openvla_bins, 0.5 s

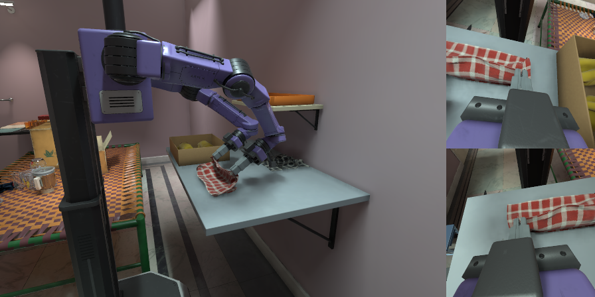R 45 82 909, -76 64 -14, -38 -25 89, 3. L -31 33 1093, -76 64 -15, -37 -23 90, 2. Base. Camera 1191, -1 -97 -26

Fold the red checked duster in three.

144 133 136 134 133 110 2 143 133 136 135 132 111 2 128 128 128
